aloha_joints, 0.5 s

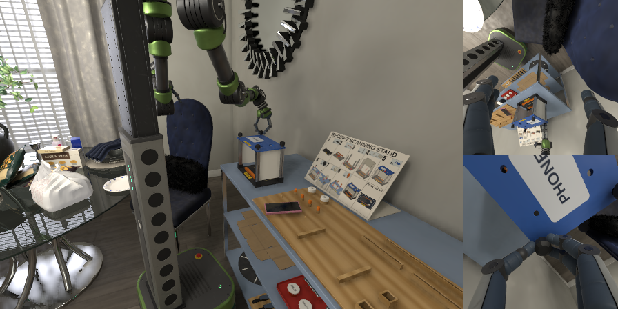R joints -34 36 55 -35 -85 -99, 610 72 231, -7 6 -100, -69 72 9, 15, tips 0 -15 144, 12 17 146, -12 17 146. L joints 81 8 123 44 -109 159, 242 563 392, 16 -29 -94, 88 48 0, 126, tips 0 75 145, 12 -74 147, -12 -74 147. Torso joints 831. Base. Camera -306 -955 582, 52 78 -34, 83 -56 -2
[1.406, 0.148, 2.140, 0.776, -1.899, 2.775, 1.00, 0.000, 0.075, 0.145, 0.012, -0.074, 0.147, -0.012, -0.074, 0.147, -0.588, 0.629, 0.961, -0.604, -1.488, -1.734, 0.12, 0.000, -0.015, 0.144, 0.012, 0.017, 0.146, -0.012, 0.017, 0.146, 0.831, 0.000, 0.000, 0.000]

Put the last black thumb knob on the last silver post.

[1.405, 0.148, 2.141, 0.776, -1.900, 2.776, 1.00, 0.000, 0.075, 0.145, 0.012, -0.074, 0.147, -0.012, -0.074, 0.147, -0.589, 0.682, 0.865, -0.617, -1.603, -1.504, 0.00, 0.000, 0.007, 0.134, 0.012, -0.003, 0.138, -0.012, -0.003, 0.138, 0.830, 0.000, 0.000, 0.000]
